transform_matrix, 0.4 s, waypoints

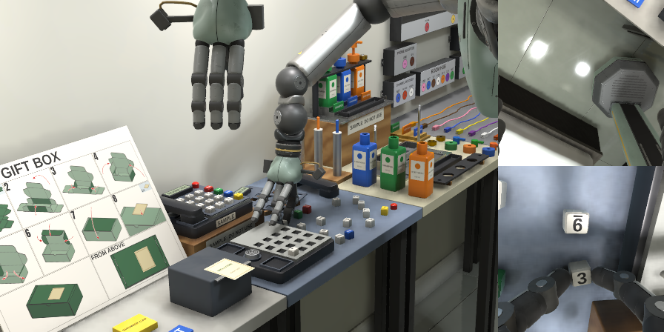R 498 -281 25, 7 20 -98, 31 93 21, 16, tips 0 -18 145, 23 102 129, 0 16 146, -23 102 129. L 479 411 472, 0 0 -100, 0 -100 0, 126, tips 0 76 145, 23 -74 147, 0 -74 147, -23 -74 147. Base. Camera 262 1490 743, 16 -94 -31, -99 -16 -3
right matrix: -0.949 0.309 0.068 0.498 0.316 0.928 0.198 -0.281 -0.002 0.209 -0.978 0.025; gripper: 0.016; thumb: 0.000 -0.018 0.145; index: 0.023 0.102 0.129; middle: 0.000 0.016 0.146; ring: -0.023 0.102 0.129
left matrix: 1.000 0.000 -0.002 0.479 0.000 -1.000 0.000 0.411 -0.002 0.000 -1.000 0.472; gripper: 0.126; thumb: 0.000 0.076 0.145; index: 0.023 -0.074 0.147; middle: 0.000 -0.074 0.147; ring: -0.023 -0.074 0.147
base: 0.000 0.000 0.000

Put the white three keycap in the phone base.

right matrix: -0.964 0.260 0.056 0.498 0.266 0.943 0.202 -0.279 -0.001 0.209 -0.978 0.039; gripper: 0.000; thumb: 0.000 -0.015 0.144; index: 0.023 0.100 0.132; middle: 0.000 0.012 0.145; ring: -0.023 0.099 0.132
left matrix: 1.000 0.000 -0.001 0.480 0.000 -1.000 0.000 0.411 -0.001 0.000 -1.000 0.472
